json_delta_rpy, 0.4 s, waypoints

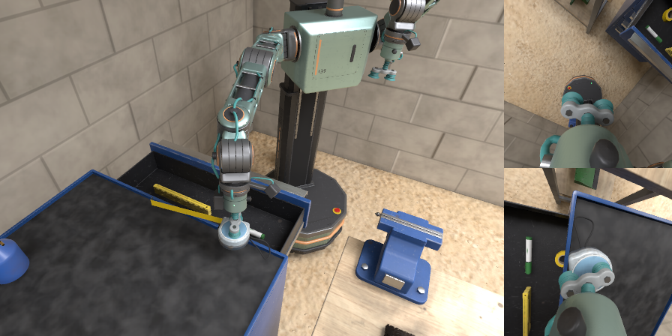R 726 -568 220, 24 -9 -97, 91 -32 26, 0. L 450 -41 404, 5 -12 -99, -42 -90 9, 40. Camera 1188 -669 824, -72 22 -66, 29 96 0

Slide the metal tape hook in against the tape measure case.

{"right": {"position": {"x": -21.9, "y": 31.6, "z": 26.4}, "rotation": {"roll": -10.5, "pitch": -1.3, "yaw": 26.1}}, "left": {"position": {"x": 12.5, "y": 51.6, "z": -5.9}, "rotation": {"roll": -2.0, "pitch": -2.2, "yaw": 0.0}}}
